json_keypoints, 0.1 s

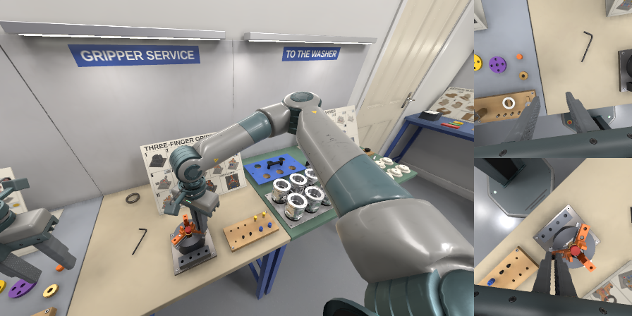R 457 -54 106, 0 0 -100, 77 63 0, 8. L 460 295 161, 0 0 -100, 0 -100 0, 54. Base. Camera 136 -35 588, 75 -34 -57, -41 -91 0
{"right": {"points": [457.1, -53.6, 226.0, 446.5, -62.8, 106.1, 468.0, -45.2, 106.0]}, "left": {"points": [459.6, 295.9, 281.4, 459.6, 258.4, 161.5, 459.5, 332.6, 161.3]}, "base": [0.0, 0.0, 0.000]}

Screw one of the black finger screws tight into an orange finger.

{"right": {"points": [457.6, -53.6, 226.3, 443.2, -66.0, 106.3, 472.5, -42.0, 106.3]}, "left": {"points": [459.9, 295.7, 281.2, 459.9, 258.3, 161.3, 459.7, 332.6, 161.1]}}
